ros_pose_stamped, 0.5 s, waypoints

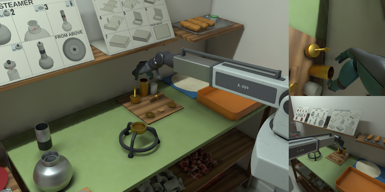R 846 -198 942, 27 -51 -82, 87 49 -2, 66, tips 15 7 122, 24 88 123, 6 88 123, -9 31 79, -18 32 70. Base. Camera 21 998 1709, 48 -71 -52, -82 -58 3
pose: {position: {x: 0.8464, y: -0.1984, z: 0.9417}, orientation: {x: 0.480, y: 0.824, z: -0.158, w: 0.256}}
gripper: {position: 0.0657}
thumb: {thumb_x: 0.0148, thumb_y: 0.0074, thumb_z: 0.1220}
index: {index_x: 0.0237, index_y: 0.0883, index_z: 0.1230}
middle: {middle_x: 0.0061, middle_y: 0.0879, middle_z: 0.1232}
ring: {ring_x: -0.0087, ring_y: 0.0314, ring_z: 0.0785}
little: {little_x: -0.0180, little_y: 0.0319, little_z: 0.0702}
base: {forward: 0.0000, left: 0.0000, turn_left: 0.000}

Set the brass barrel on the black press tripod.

pose: {position: {x: 0.8601, y: -0.2215, z: 0.8978}, orientation: {x: 0.480, y: 0.824, z: -0.159, w: 0.256}}
gripper: {position: 0.0656}
thumb: {thumb_x: 0.0148, thumb_y: 0.0078, thumb_z: 0.1220}
index: {index_x: 0.0237, index_y: 0.0882, index_z: 0.1230}
middle: {middle_x: 0.0061, middle_y: 0.0881, middle_z: 0.1233}
ring: {ring_x: -0.0087, ring_y: 0.0310, ring_z: 0.0772}
little: {little_x: -0.0177, little_y: 0.0323, little_z: 0.0700}
base: {forward: 0.0000, left: -0.0001, turn_left: 0.000}
